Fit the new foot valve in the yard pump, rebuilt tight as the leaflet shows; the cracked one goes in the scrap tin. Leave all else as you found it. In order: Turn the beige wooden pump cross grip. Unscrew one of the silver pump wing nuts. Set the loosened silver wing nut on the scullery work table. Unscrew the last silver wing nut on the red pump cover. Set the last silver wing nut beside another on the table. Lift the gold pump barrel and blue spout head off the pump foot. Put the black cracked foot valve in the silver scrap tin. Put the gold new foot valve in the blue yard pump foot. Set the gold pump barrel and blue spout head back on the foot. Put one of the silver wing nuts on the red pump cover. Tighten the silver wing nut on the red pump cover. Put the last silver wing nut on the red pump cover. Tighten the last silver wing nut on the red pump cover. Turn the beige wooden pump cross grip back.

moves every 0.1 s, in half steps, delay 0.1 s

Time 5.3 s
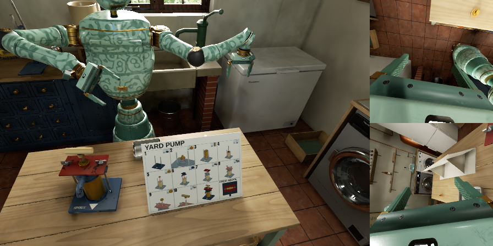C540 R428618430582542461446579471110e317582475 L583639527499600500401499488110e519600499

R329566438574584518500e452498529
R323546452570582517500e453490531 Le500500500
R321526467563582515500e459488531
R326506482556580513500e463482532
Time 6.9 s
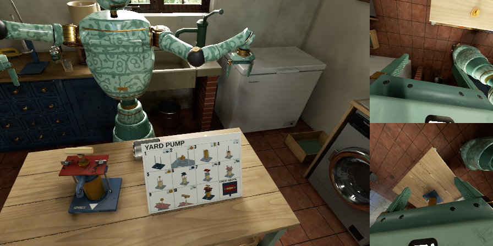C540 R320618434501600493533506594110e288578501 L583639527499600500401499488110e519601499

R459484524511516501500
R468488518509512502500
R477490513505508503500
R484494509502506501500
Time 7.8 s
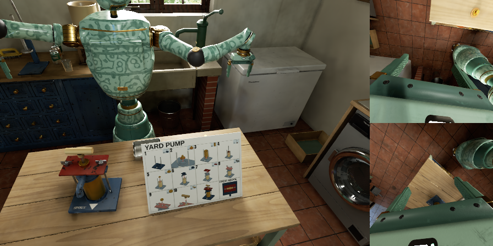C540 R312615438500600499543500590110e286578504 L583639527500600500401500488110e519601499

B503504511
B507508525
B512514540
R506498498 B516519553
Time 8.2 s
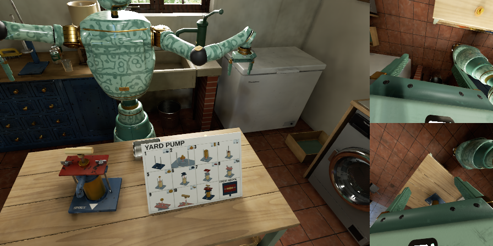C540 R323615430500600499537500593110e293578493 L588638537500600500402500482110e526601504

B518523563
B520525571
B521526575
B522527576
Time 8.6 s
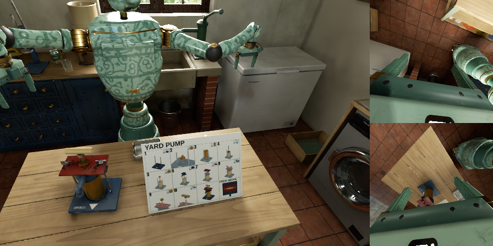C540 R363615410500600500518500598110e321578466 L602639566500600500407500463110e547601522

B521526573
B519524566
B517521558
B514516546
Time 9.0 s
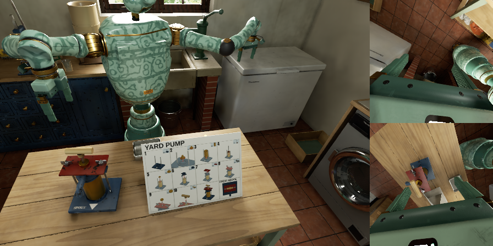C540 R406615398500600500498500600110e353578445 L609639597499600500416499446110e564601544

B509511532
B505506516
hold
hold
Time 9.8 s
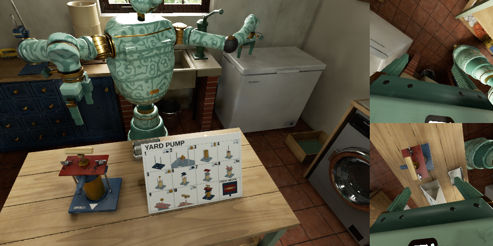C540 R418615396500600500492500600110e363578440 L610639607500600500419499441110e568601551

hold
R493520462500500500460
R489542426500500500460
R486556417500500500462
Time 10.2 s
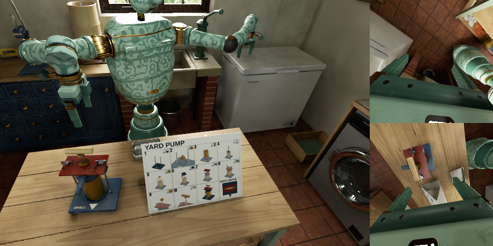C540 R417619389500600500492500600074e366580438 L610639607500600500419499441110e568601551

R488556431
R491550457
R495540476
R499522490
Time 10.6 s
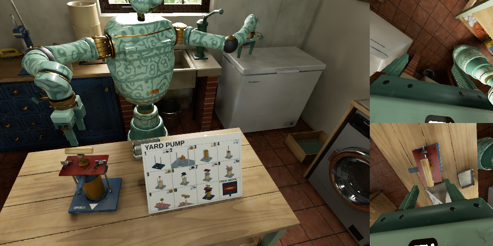C540 R415629379500600501492499600066e371583435 L610639607500600500419500441110e568601551

R501508496
hold
hold
hold
hold
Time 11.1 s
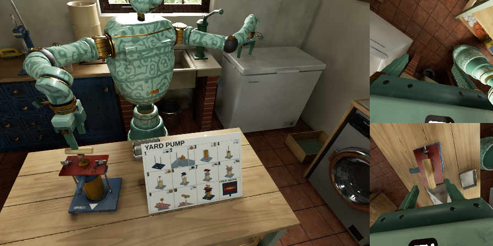C540 R415631378500600500492500600066e371585435 L610639607500600500419500441110e568601551

hold
R491534498500500500494
R484568496
R486580496
R493568496500502500500
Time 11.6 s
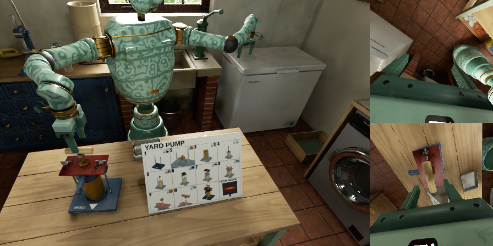C540 R413640377500600500492500600060e369589435 L610639607500600500419499441110e568601551

R500540500
R501514502
hold
R498500501500500500460
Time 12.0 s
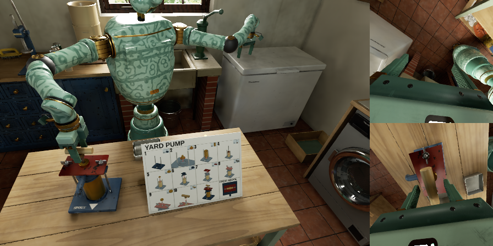C540 R413647377500600500493500600060e369591435 L610639607500600500419499441110e568601551

R500500500500500500460
R500500500500500500460
R501498502500500500476
R501498502500492500500
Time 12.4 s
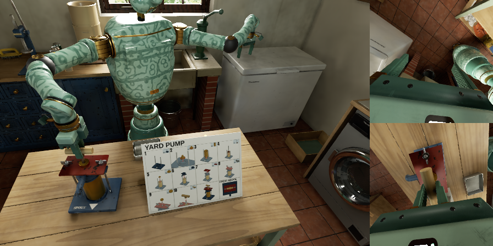C540 R413647377500600500493500600022e369591435 L610639607500600500419500441110e568601551

R500498500500456500500
R500498500498418501500
R498498501498396501500e498504501
R498498501498392501500
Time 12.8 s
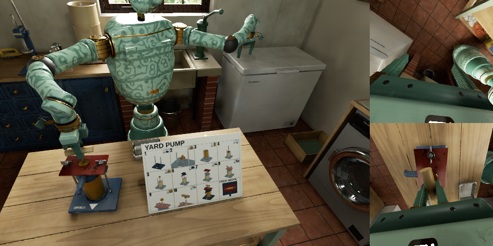C540 R413647377500600500464500593021e369592434 L610639607500600500419500441110e568601551

R500498500498390501500
R500498500496390501500
R500498500496390499500
R500498500496398499500
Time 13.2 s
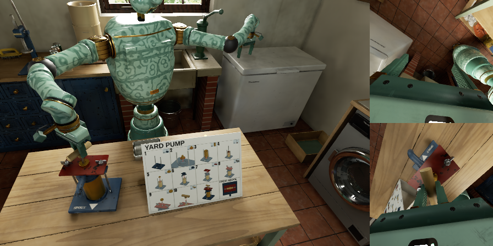C540 R413647377499600501405499531021e369595434 L610639607500600500419500441110e568601551

R500498500498434499500
R502498499498474499530
hold
hold
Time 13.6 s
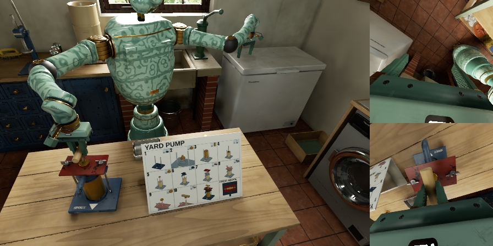C540 R413647377499600501400499493046e369596434 L610639607500600500419500441110e568601551

hold
R498500501
hold
hold
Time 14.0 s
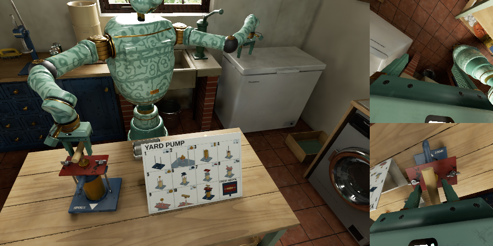C540 R413647377500600500400500493051e369596434 L610639607500600500419500441110e568601551

R498464501
R492432502e499468502
R460438499
R426472497
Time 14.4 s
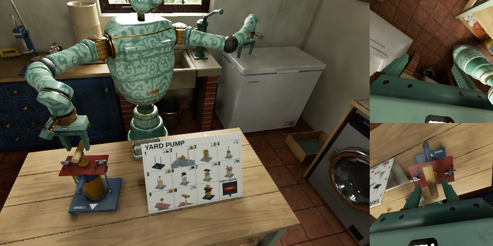C540 R412638377500600500400500493051e369593434 L610639607500600500419500441110e568601551

R422516496
R442546494
R470558496
R489552499
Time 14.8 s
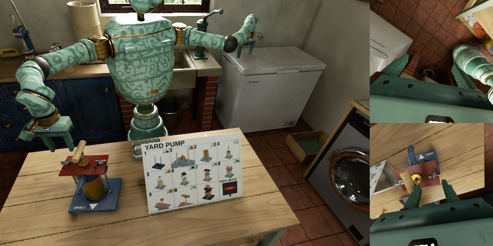C540 R398644376500600500400500493051e361595438 L610638607500600500419500441110e568601551

R499530502
R501510502
hold
hold
hold
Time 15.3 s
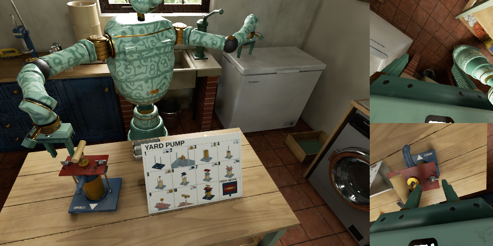C540 R398648376500600500400500493051e361596438 L610639607500600500419500441110e568601551

hold
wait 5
R498520501
R496540499
R496546499
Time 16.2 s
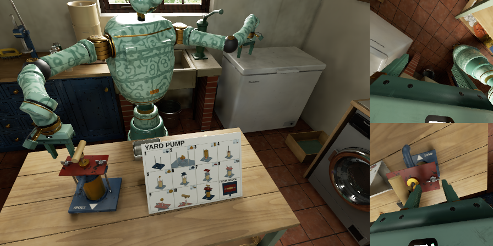C540 R398652376500600500400500493051e361597438 L610639607500600500419499441110e568601551

R496536499498498499500
R498524501
R498516501
R498508501
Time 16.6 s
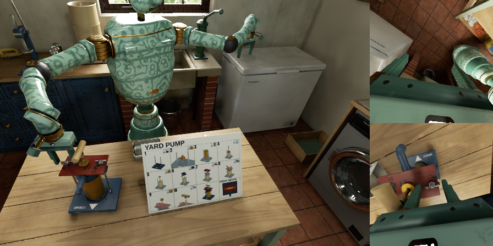C540 R397658376500600499400500492051e360599438 L610639607500600500419500441110e568601551

hold
hold
R500500500500500500460
R500500500500500500460
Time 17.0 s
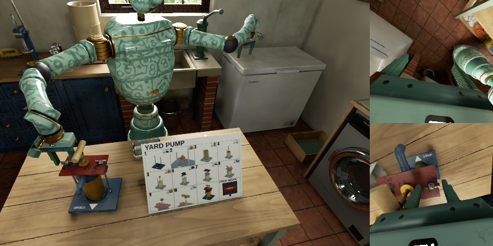C540 R397659376500600499400500492046e360600438 L610639607500600500419500441110e568601551

R501500502500500500460
R501500502500500500490
R501500502500496500490
R501500502500468500490
R501500502500442500500
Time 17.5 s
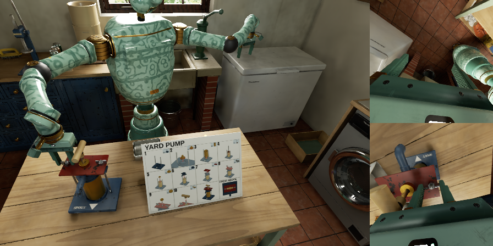C540 R397659376500600499400500491039e360600438 L610639607500600500419500441110e568601551

R501500502500452500500
R501500502500478500513
hold
hold
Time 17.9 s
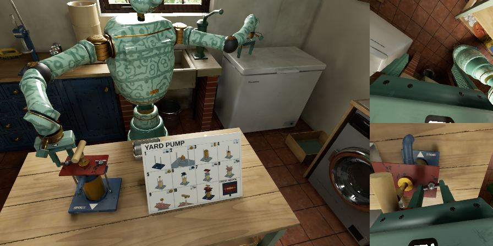C540 R397659376501600500407500463052e360600438 L610639607500600500419500441110e568601551

hold
hold
hold
R505494482
R506490465
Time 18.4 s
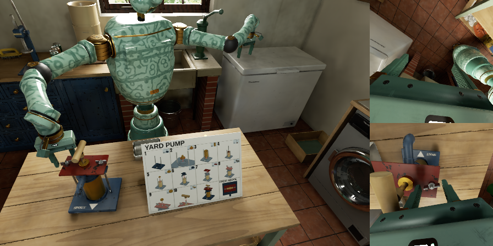C540 R397658375500600500407500463052e362600438 L610639607500600500419500441110e568601551

R497492468
R481496485
R479496513
R483498534e457490523
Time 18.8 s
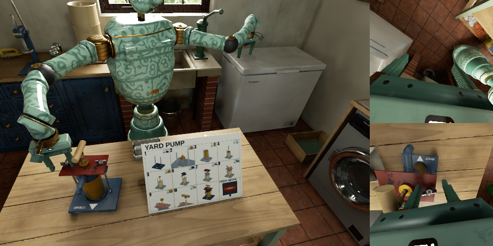C540 R395657371501600500407501463052e364600437 L610639607500600500419500441110e568601551

R482500545
R474500541
R462498528
R459498510500500500500
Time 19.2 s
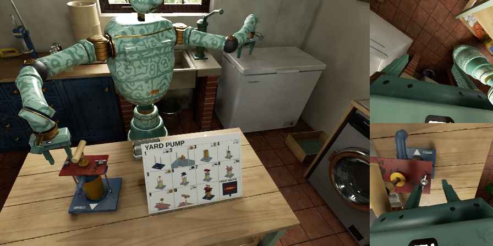C540 R391657379500600499407500463052e354599442 L610639607500600500419499441110e568601551

R461500488
R469500472
R484500459
R501500454
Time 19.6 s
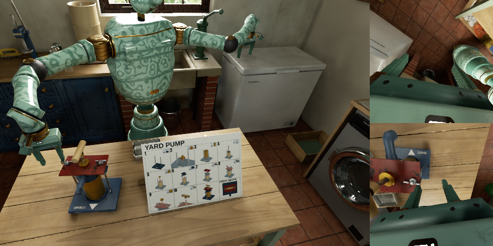C540 R384657374501600500407501463052e356599441 L610639607500600500419499441110e568601551

R521498456
R531498464
R538498480
R541498498
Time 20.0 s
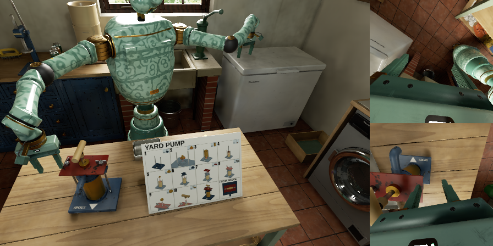C540 R390657367500600500407500463051e366600436 L610639606500600500419500441110e568601551

R535498519
R527498534
R509498545
R493498548
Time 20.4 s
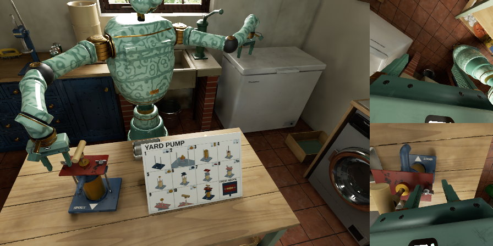C540 R395657373500600499407500463052e361600438 L610639606500600500419500441110e568601551

R477500542
R463500532
R458498512
R459498495
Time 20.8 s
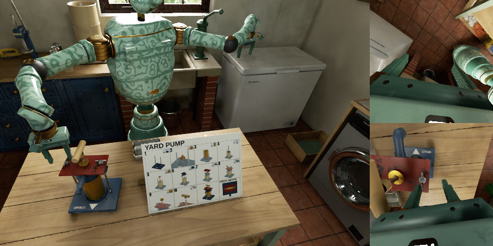C540 R390657379500600499407500463052e355599442 L610639607500600500419499441110e568601551

R468500476
R479500463
R497500453
R513498452e552496470
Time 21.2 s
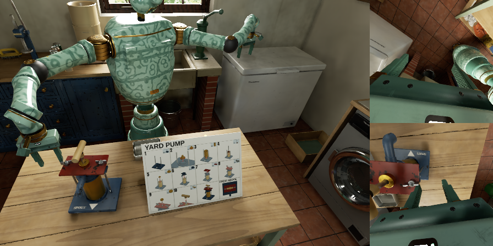C540 R385657373501600500407501463052e358600440 L610639607500600500419500441110e568601551

R529498462
R538498474
R541498496
R537498514
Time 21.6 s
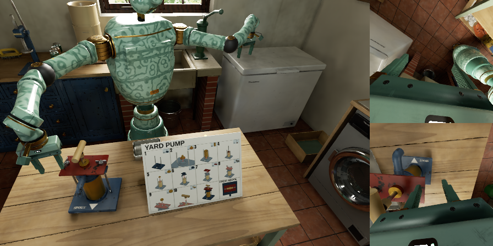C540 R391657367500600500407500463051e366599435 L610639607500600500419500441110e568601551

R527498529
R514498542
R498498549
R481500547
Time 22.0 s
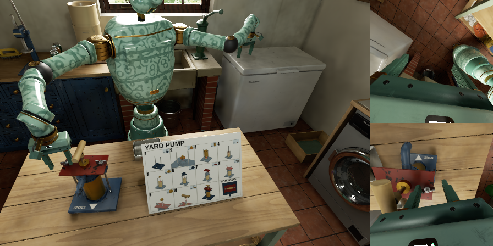C540 R395657375500600499407500463052e360599439 L610639607500600500419500441110e568601551

R465500535
R458498519
R458498498
R465500481
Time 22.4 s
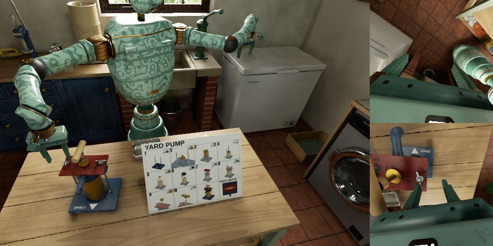C540 R388657379501600499407500463052e353599443 L610639607500600500419499441110e568601551

R475500466
R491500455
R511500453
R526498459
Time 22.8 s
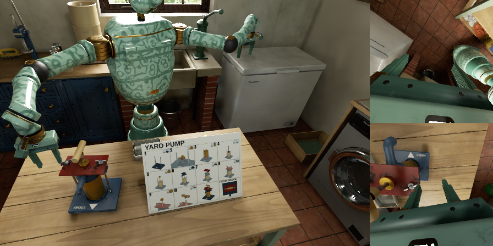C540 R385657372501600500407501463052e357599440 L610639607500600500419500441110e568601551

R536498473
R540498488
R538498510
R533498526e485492506
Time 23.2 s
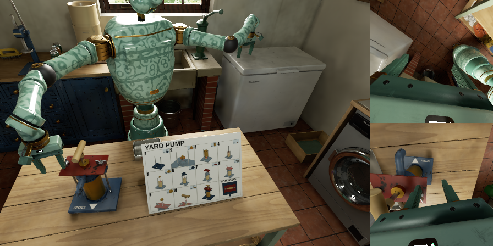C540 R393657368500600500407500463051e366600435 L610639607500600500419500441110e568601551

R518498541
R501498548
R482500547
R470500540
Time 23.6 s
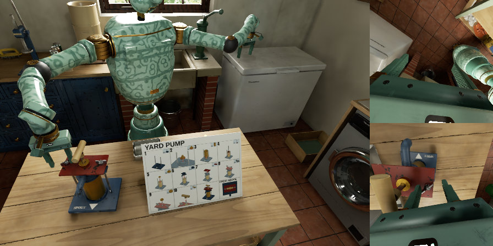C540 R394656376500600499407500463052e358599440 L610639607500600500419499441110e568601551

R461498522
R457498504
R462500484
R470500469
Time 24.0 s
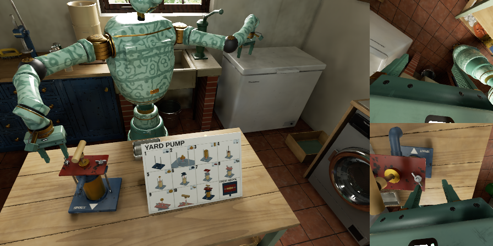C540 R387656378501600499407500463052e353599443 L610639607500600500419499441110e568601551

R488500458
R505498453
R522498456
R534498467
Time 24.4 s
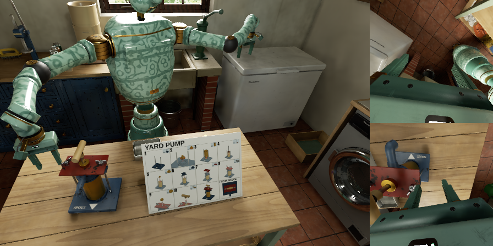C540 R386656369501600500407501463052e362599437 L610639607500600500419500441110e568601551

R540498486
R540498503
R533498521
R527498534
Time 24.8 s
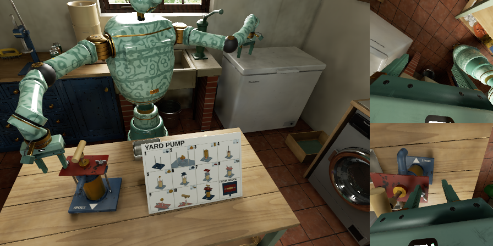C540 R394656369500600500407500463051e366600436 L610638607500600500419500441110e568601551

R524498533
R521500523
R509504518
R497508520
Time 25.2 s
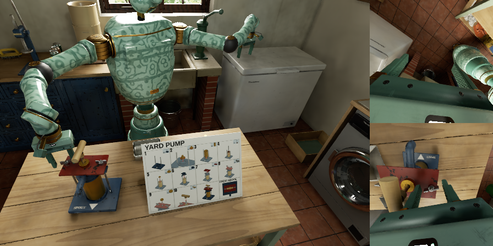C540 R398657374500600499407500463052e362600438 L610639607500600500419499441110e568601551

R494506514
hold
hold
hold
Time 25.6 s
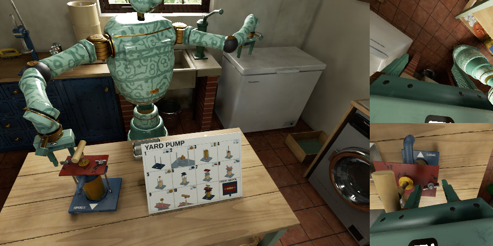C540 R397657376500600499407500463052e360600439 L610639607500600500419500441110e568601551

hold
R499498502
hold
hold
hold
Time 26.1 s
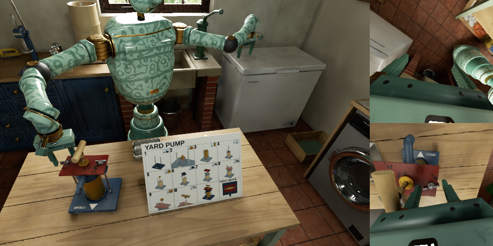C540 R397657376500600499407500463052e360600439 L610639607500600500419500441110e568601551

R500500500500494500500
R499498502502490501460
R499498502502492501460
R501498502500496500461
hold
